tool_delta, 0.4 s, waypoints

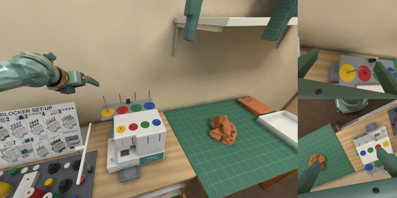R 118 15 185, 0 100 0, -100 0 -4, 110. L -289 250 438, 9 67 74, 98 -21 7, 110. Base. Head -2 36. Camera 659, 0 59 81, 100 0 0

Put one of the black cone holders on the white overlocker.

R500500500 L396398495541465480500 B500500500
